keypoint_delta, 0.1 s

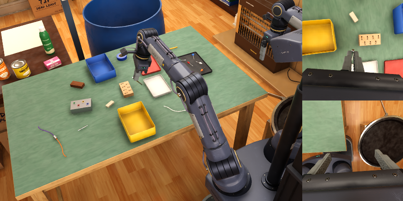R 486 838 1137, 0 100 0, 90 0 44, 110. L -143 864 1061, -33 94 3, -18 -9 98, 5. Base. Camera 1017, -6 69 72, 100 9 0

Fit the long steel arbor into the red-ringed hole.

R500500500 L452506494474489494471488502 B500500500
